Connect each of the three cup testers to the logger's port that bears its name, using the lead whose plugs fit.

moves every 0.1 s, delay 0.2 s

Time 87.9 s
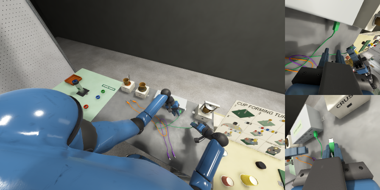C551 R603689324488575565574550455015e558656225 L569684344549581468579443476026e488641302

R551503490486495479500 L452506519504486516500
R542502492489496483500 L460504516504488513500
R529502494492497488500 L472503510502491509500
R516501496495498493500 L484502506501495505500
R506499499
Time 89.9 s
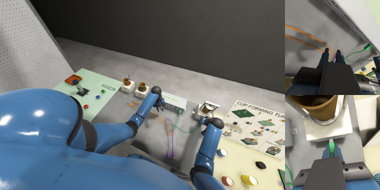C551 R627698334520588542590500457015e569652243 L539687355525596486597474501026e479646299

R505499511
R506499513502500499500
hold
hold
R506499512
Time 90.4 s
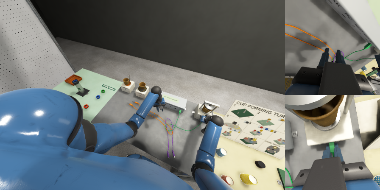C551 R629698338520589542591500458015e573650249 L539687356526596487597474501026e480646301

R506499511
R503499506502500499500
R501499501501500500500
R500499500
hold
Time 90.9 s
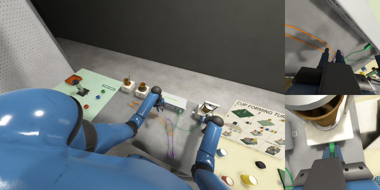C551 R628698337520589542590500457015e572651247 L539687356526596487597474501026e479646300

hold
R500499501501500500514 L493500502501497503500
L485502506501493506500
L473503510502488509500
L463504513504483512500
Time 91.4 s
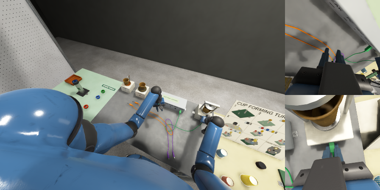C551 R628698336519588542590501457015e571651246 L536687356523597488597478504026e479646299

R499500499 L457504515505480514500
R499499498 L454504516506479515500
R498494495 L454504516507479515500
R496489491500500499500 L454503516508479514500
R493485484499500497500 L454503517510479513500
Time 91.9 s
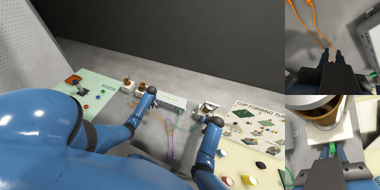C551 R628697336520588543590501457029e571651245 L514690364500600501593499537026e475648297

R491484478499500496500 L454503516511479513500
R491488479499500495500 L453503516513479512500
R494494483499500495500 L454503516514480512500
R497499491499500497500 L457502516514481511500
L461502515513483509500
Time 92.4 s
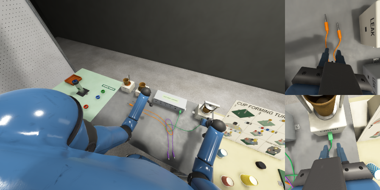C551 R624690326526587542590494457029e566654237 L489692373473595516569508572026e470650294

L471502511510488507500
R500500500 L482501507507493504500
L491500503504497502500
hold
L500499499500500500500
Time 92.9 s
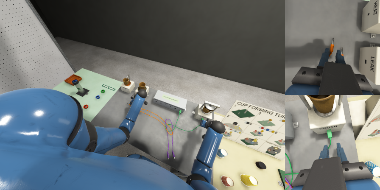C551 R623690324527587541590492457029e564654235 L472693379457587524549500587026e467651292

hold
hold
hold
R500500501 L501500501
hold
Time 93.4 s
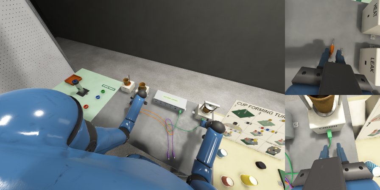C551 R623690324527587541590492457029e564655235 L472693379456587524549500587026e467651291

hold
hold
L497507501500499500500
L495514502
L495517502
L495517502
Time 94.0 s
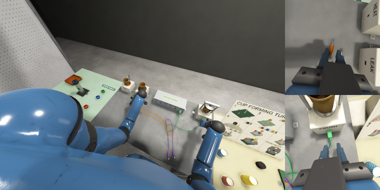C551 R623690325527587541590492457029e564654235 L471695380456587524548500588026e466651292

L496515502
L497512501
L498506500
hold
L500500500500499500500
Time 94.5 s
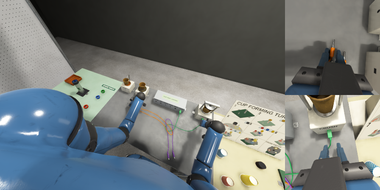C551 R623690325527587541590492457029e564654235 L469703381456587524548500588026e466651292

L500500500500499500474
hold
hold
hold
hold
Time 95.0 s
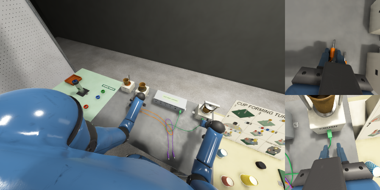C551 R623690325527587541590492457029e564654235 L469703381456587524548500588026e466651292

hold
hold
hold
L500493500
L499485501500501500500
L495479504499506499500
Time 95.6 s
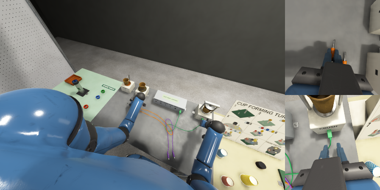C551 R623690325527587541590492457029e564654235 L469703381456587524548500588012e466651292

L490477508497511498500
L484485513496517497500
L478495517495522496500
L476500518496525496500
L477500518497526497500
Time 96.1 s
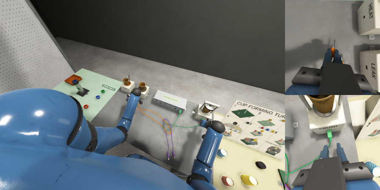C551 R623690325527587541590492457029e564654236 L464694385465589528565502576012e464652293

L478500518498526497500
L478500518499526497500
L478500518501526498500
L478500518502526498500
L477500518502525499500
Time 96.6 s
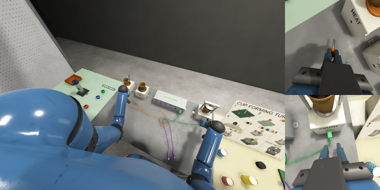C551 R623690325527587541590492457029e564654235 L451694396487593536594499535012e457651295

L477500518503526499500
L477500518505526500500
L478499518507525500500
L479499516507523500500
L480499515507521501500
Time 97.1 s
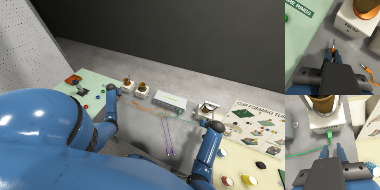C551 R623690325527587541590492457029e564654235 L438694406509590543599497486012e449648301

L485499511505516501500
L491499506503510500500
L496499503502504500500
L499499501
hold
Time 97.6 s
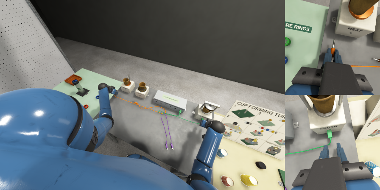C551 R623690325527587541590492457029e564654235 L430694412522585547591500458012e441644308

hold
hold
hold
L509501500500501500500
L519501499
L527502499
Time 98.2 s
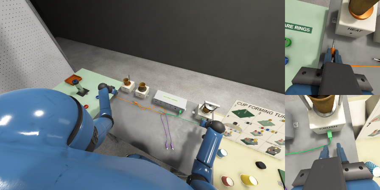C551 R623690325527587541590492457029e564654235 L430694412522585547591500458012e441644308

L529502500
L525502501
L518501504
L511500506
L506499508
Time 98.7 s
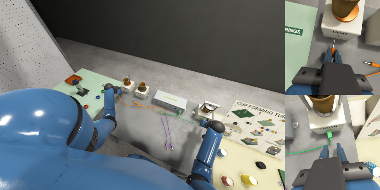C551 R623690325527587541590492457029e564654235 L443695412522585547590500457012e446646306

L505500510499500500500
L506500511
L506500512
L506500512501500500500
L506499514503500499500
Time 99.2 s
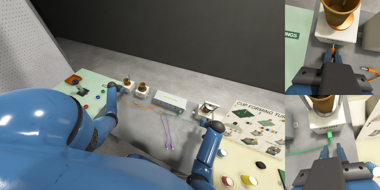C551 R623690325527587541590492457029e564654236 L448695417522586546590500457012e448643311

L507499517
L509500520504500499500
L508500518
L507500515
L506500515
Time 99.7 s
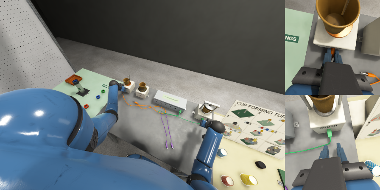C551 R624690325527587541590492457029e564655237 L450695422522586546590500457013e448640317

R501503504500500500500
R501503504 L505500514
L503500508503500499500
L501500503502500500500
L501500502501500500500
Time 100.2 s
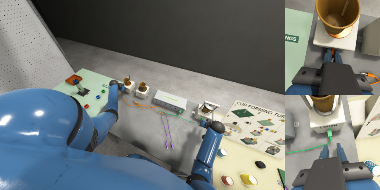C551 R624690325527587542590492457029e564655237 L451695423522586546590500457013e449640318

L502501502501500499500
hold
hold
L502500502501500500515
L501500501
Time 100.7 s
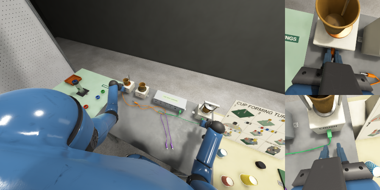C551 R623690325527587542590492457029e564655236 L450695421522586546591500457013e448641315

hold
L501500500500501499500
L500500499
L499499499
L497494495
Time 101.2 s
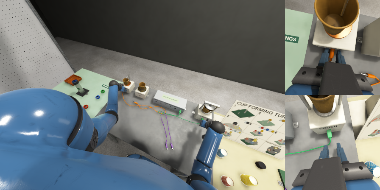C551 R623690325527587541590492457029e564655235 L450695421522586546590500457028e448641315

L497488491500499500500
L502486485498493500500
L508488480495486500500
L516494479494480500500
L522500480493475501500
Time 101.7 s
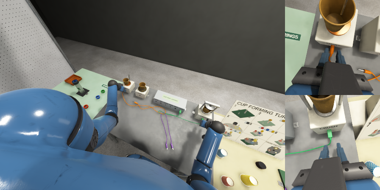C551 R623690325527587541590492457029e564655235 L450691417520586546592499461028e449643311

L524503480494473501500
L524504480495472501500
L524503479496472501500
L524502479498472501500
L524502480500471502500
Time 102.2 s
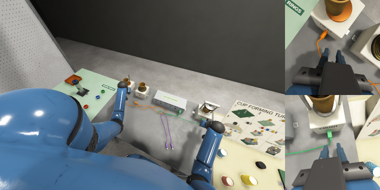C551 R623690325527587541590492457029e564655235 L461691406498591541600499507028e457648303

L524502479501471503500
L524502479502472503500
L524502480503473503500
L523502481505474503500
L521501482505476503500
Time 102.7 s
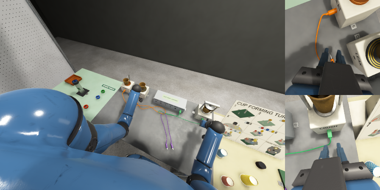C551 R623690325527587541590492457029e564655235 L476692393471590532578503563028e468649299

L516501486504482503500
L510500491503488502500
L504500495502494501500
L501500499
hold
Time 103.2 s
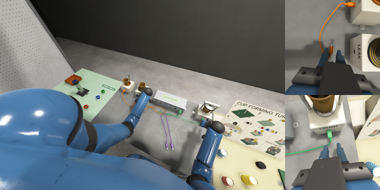C551 R623690325527587541590492457029e563655235 L484692385456586527552500585028e473648299

hold
L497507501500500501500
L494514502501500502500
L493517503501500502500
L494517503501500501500
